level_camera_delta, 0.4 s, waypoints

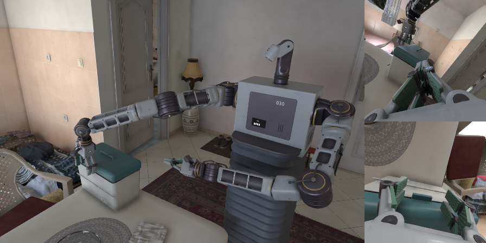R -471 692 1110, -11 99 11, -76 -16 63, 88. L -48 629 1069, -86 9 50, 29 -72 63, 0. Camera 1612, 1 36 93, 100 -3 0

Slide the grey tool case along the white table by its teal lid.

R499500500 L504530506539476494500
